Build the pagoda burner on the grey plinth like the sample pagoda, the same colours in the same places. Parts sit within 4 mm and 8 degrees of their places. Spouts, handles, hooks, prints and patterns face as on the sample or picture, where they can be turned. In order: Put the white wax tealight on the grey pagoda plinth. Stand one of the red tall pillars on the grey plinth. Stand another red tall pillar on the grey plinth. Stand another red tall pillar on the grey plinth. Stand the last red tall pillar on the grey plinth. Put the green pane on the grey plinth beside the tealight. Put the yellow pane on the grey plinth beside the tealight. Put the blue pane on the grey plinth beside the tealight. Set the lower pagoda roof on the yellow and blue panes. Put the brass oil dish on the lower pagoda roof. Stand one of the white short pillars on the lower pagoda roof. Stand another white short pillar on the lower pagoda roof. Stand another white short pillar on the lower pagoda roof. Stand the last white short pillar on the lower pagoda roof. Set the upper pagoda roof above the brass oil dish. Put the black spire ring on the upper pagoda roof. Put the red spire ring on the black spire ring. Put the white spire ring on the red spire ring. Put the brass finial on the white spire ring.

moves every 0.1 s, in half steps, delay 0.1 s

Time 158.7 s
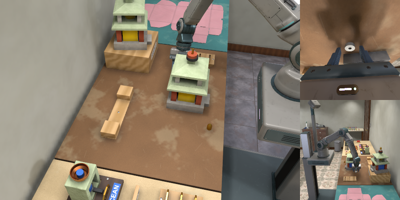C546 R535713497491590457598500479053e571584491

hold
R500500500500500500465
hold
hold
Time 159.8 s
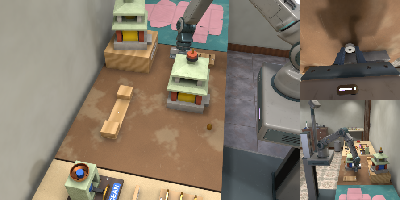C546 R535711497491590457598500478029e572582490

R500398500
R500388500
R500384500
R501384498
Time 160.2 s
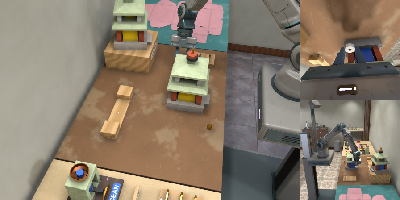C546 R535692497491590458598500478029e578570483

R502384491
R502388481
R506394462
R511404443
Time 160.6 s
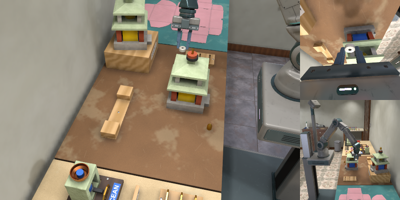C546 R535669495491590458598500478028e587557473

R513416424
R514426413
R515434411
R515438414
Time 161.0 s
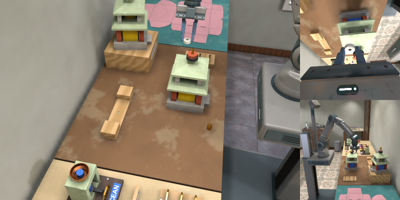C546 R538651481491590458598500478028e598547461

R513454427
R509474442
R505502466
R501518486
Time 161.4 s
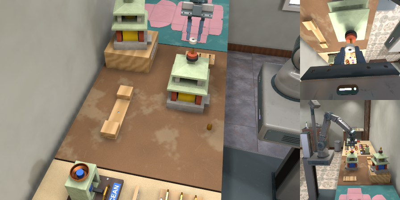C546 R540641466491590458598500478028e608541451

R500518497
hold
hold
R502498501
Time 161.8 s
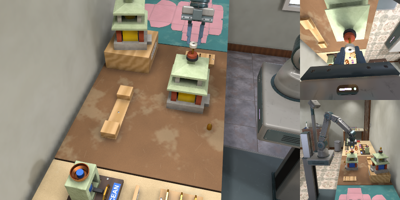C546 R540644464491590458598499478028e607541451

hold
hold
R500500500
R500504500
R500510500
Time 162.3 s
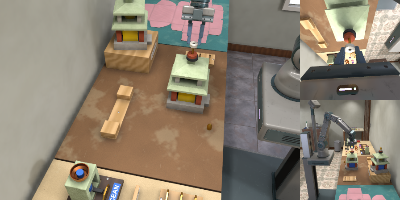C546 R541644464491590458598500478028e607541451

R500512500
R500512500
R500510500
R500510500
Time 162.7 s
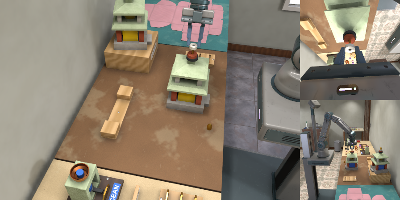C546 R541646464491590458598500478028e606542452

R500510500
R500510500
R500510500
R500510500
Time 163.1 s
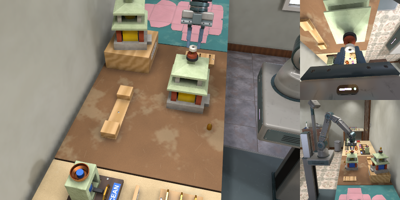C546 R540648464491590458598500478028e605542452

R500510500
R500510500
R500510500
R500510500
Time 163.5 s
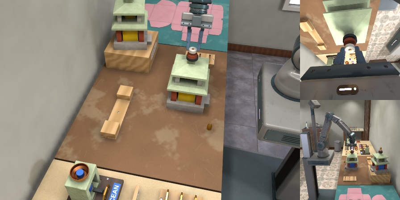C546 R540650464491590458598500479028e604543453

R500510500
R500510500
hold
R500502500
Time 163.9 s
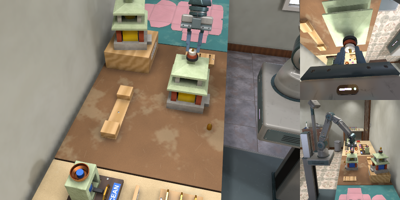C546 R541653464491590458598499478028e603543454

hold
hold
R500500500500500500516
hold
hold
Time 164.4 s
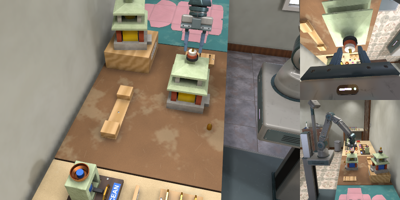C546 R540653464491590458598500478044e603543454

hold
R500494500
R500482500
R502466497
R506454489
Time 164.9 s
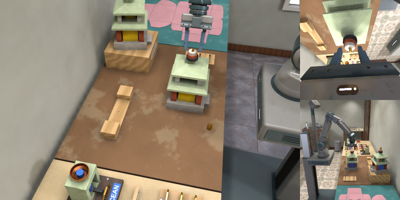C546 R540650464491590458598500478044e603543453

R509460482506498499497
R511482476513496500500
R515512467521494499500
R522536454527490498500
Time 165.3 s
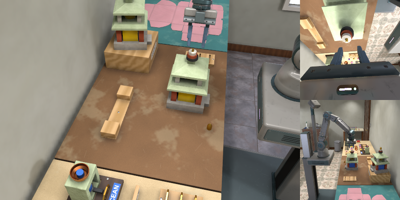C546 R542645460492593463598501480041e610540449

R529552439532488497500
R532558431537488498500
R535562428538488496500
R533562427538488496500
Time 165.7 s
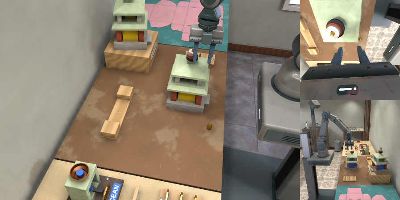C546 R548655448496599485599502488041e614539443

R532562429538488496500
R532558429537488498500
R530556437537488498500
R525554451537488498500
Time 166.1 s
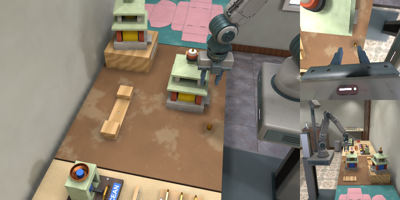C546 R554667434499599511600502498041e610540436

R517552465531490499500
R513550473520494497500
R511560476508498499500
R510578477503500500500
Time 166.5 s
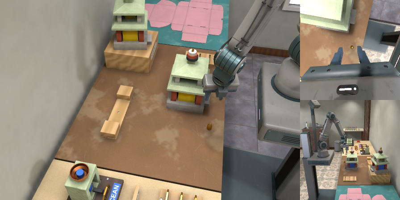C546 R558678426499596529600500505041e599544426

R507592480e420552444
R504594488e424560437
R502580497e445556433
R502556501e470542440
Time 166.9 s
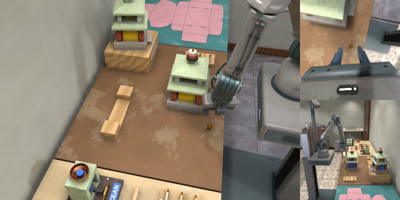C546 R559696423500596530600499504041e583554414

R500528500e488524460
R499510502e496510482
R499502502e499502494
R500500500e501500498
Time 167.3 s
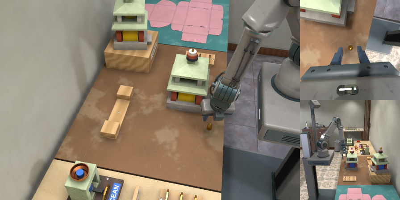C546 R559702423499596529600499504041e579560405

Re502500501
hold
hold
R502512501
R502524501
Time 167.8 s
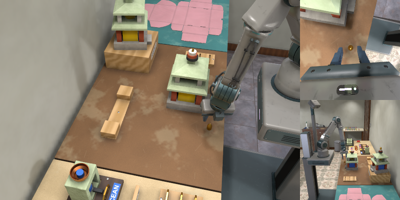C546 R559702423499596529600499504041e579560405

R502542501e481538453
R500550500e479550441
R500546500
R498534499
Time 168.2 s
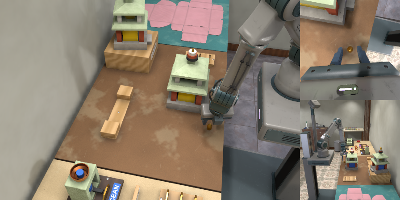C546 R559709423500596529600499504041e576567397

R499518502
hold
hold
R502500501500500500468
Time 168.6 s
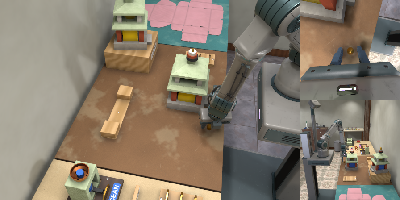C546 R559714423500596529600499504041e574572393

hold
hold
hold
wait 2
R500486500
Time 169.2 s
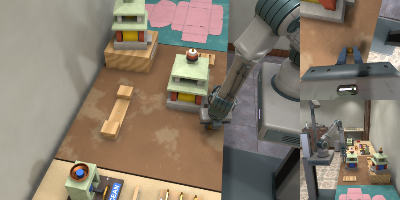C546 R559714423500596529600499504018e574572393

R500466500
R500436500
R500410500
R499390502
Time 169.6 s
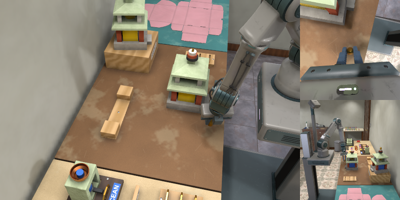C546 R559705423499596529600499504018e577565398

R499382504
R494382518
R486386532
R476394552
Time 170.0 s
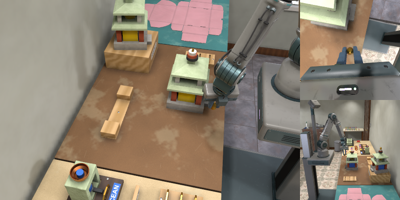C546 R558681425499596529600500505018e594548416

R469404567
R465414579
R461420584
R462422586
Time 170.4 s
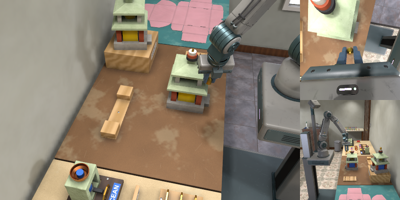C546 R552662439499596529600500504018e608540429

R462422586
R463422585
R464428581
R469448567
